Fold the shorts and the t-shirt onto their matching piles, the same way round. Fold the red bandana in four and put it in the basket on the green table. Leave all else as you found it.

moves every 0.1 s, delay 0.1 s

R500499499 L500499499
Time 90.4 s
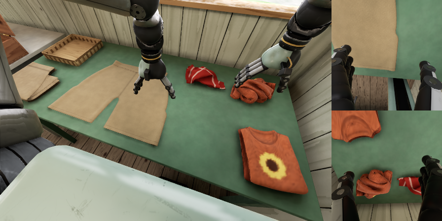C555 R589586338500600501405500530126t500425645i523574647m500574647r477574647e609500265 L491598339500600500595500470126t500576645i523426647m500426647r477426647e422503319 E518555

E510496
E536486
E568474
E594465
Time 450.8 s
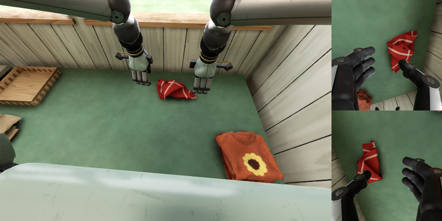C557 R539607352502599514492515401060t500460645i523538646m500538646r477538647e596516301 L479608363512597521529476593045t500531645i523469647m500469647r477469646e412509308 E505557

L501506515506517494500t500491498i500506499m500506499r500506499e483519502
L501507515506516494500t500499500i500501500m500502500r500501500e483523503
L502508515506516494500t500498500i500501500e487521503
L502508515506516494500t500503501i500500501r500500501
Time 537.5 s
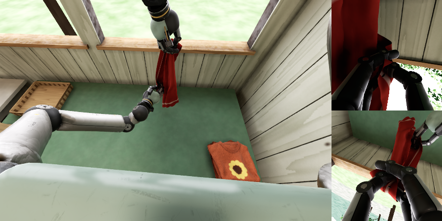C557 R508575368528590534408535482000t500508639i523489640m500518651r477489641e542495294 L490645379533522592406499534000t500499642i523512640m500486650r477509642e399596298 E505557

R503502495500491498500 L487495496498505509500
R504502494499489498500 L485493496497506510500t500481487
R504503494499488498500e509495497 L484491495496506511500
R505504494499487498500 L482490494496506512500
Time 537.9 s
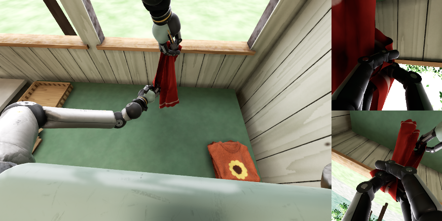C557 R509576367526589536412538470000t500508639i523489640m500518651r477489641e546494293 L484643378536530588409489541000t500498642i523512640m500486650r477512640e391589297 E505557

R505504494499487497500 L481489494496507512500
R504504494499487497500 L481487494496507512500
R504504494498487498500 L482487494496507512500
R504504495498487498500 L481485494496507512500
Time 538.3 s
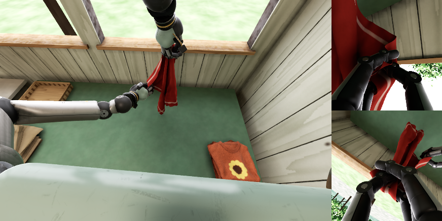C557 R510578366523589540422541453000t500509639i523489640m500518651r477488641e550491292 L476639376538542583417476550000t500498642i523512640m500486650r477513639e381577293 E505557

R505503495499488497500 L482484493496507512500
R505503494499487497500 L482482493496507512500e488473492
R504503494499487498500 L482482493496506512500
R504504494499487498500 L482480493496506512500
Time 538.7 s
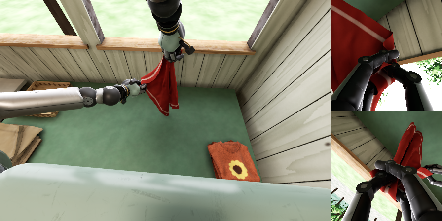C557 R512579364519589542434543438000t500508639i523489640m500518651r477488641e555490291 L467632373538553576428465560000t500498642i523512640m500486650r477513639e373566288 E505557

R505504495499488497500 L483480493496507512500
R505504495499488497500 L482479494496507512500
R504504495499487498500e508497497 L483478493496506512500
R504504494499487498500e508497497 L486478492495506512500
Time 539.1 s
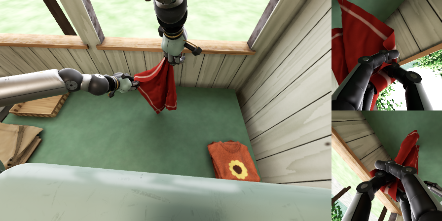C557 R513582363514589544449544426000t500508639i523489640m500518651r477488641e560489290 L459624371535563569441457569000t500498642i523512640m500486650r477513639e369557283 E505557

R505503494499487497500 L488477493496506513500
R505503494499487497500 L490477493496506513500
R504504495499487498500 L491477492496507512500
R504504495499488498500 L492476492496507512500
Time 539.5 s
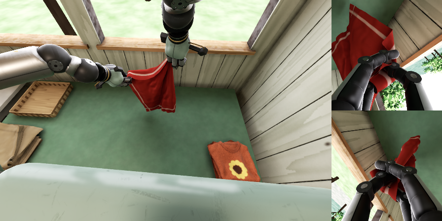C557 R514583361509589545467545417000t500509639i523489640m500518651r477488641e564487289 L453614368529573562456452576000t500498641i523512640m500486650r477513639e369550283 E505557

R504504495499488497500 L493475492496506513500
R504503494499487497500 L496476493496506512500
R505503494499488498500 L498477493496507512500
R505504494499492499500 L501478492496507512500e515478516
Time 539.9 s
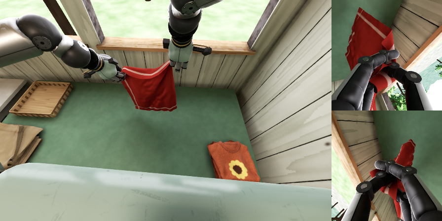C557 R515585359505589545482545412000t500509639i523489640m500518651r477488640e568487288 L449606365522580556470450582000t500498641i523512640m500486650r477513639e371543286 E505557

R504504495499496499500 L503479492496506512500e517473516
R504504495500498499500 L502480492496506512500e518471514
R504503495500498500500 L501481492496506512500e518470511
R503503495500498500500 L502483493496506511500e518470509
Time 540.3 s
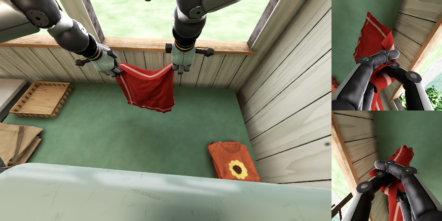C557 R516588357503590544493544410000t500508639i523489640m500518651r477488640e570487288 L448596362512586549490452587000t500497641i523512640m500486650r477513639e377533291 E505557

R503502495 L503486493497505509500e516475507
R503502496500499500500 L502490495498503507500e511481504
L501494497499502505500e509486503
L501496498499501502500m500528488
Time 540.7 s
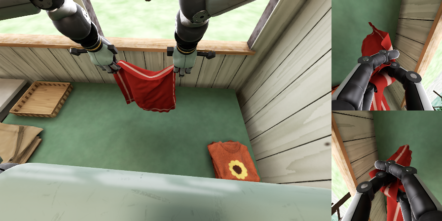C557 R517589356502590544495544410000t500509639i523489640m500518651r477488640e571487288 L449590359504589545502455589000t500497641i523512640m500486650r477513639e383522294 E505557

Li500501499
hold
hold
hold
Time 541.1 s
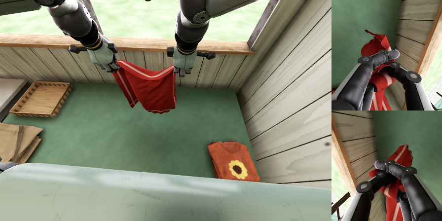C557 R517589356502590544496544410000t500508639i523489640m500518651r477488640e572487288 L449589359502590543504456590000t500497641i523513640m500486650r477513639e384520294 E505557

hold
hold
hold
Lt500482488
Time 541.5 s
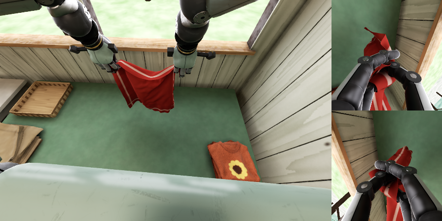C557 R517589356502590544495544410000t500508639i523489640m500518651r477487640e572487288 L449589359502590543504456590000t500497641i523513639m500486650r477513639e384520294 E505557

hold
hold
hold
hold
